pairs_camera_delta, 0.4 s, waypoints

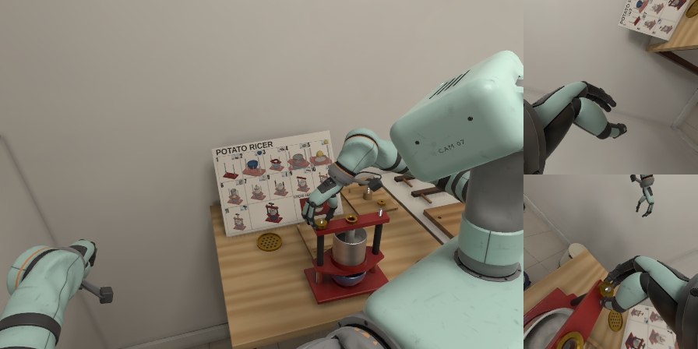R 144 116 818, 7 86 50, -97 18 -19, 21, tips 7 22 104, 18 55 105, 3 55 105. L -348 193 661, -30 67 67, 7 72 -69, 34, tips 12 -16 104, 18 -63 105, 4 -63 105. Base. Camera 745, -7 -86 -50

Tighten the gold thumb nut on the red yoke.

R: position x=+0 y=+0 z=-1 rotation rx=+0.1 ry=+0.5 rz=+0.2 grip=+2 thumb thumb_x=+0 thumb_y=-1 thumb_z=+0 index index_x=+0 index_y=+2 index_z=+0 middle middle_x=+0 middle_y=+1 middle_z=+0 | L: position x=+0 y=+0 z=-1 thumb thumb_x=+0 thumb_y=+0 thumb_z=+0 index index_x=+0 index_y=+0 index_z=+0 middle middle_x=+0 middle_y=+0 middle_z=+0
